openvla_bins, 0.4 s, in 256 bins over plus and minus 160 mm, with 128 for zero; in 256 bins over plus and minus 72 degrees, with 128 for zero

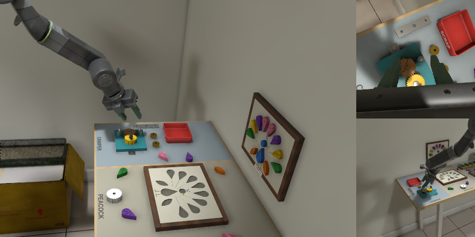R -172 -9 1207, 30 58 75, 95 -11 -29, 50. Camera 680, 10 -87 -48

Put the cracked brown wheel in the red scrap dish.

124 141 129 148 142 162 117
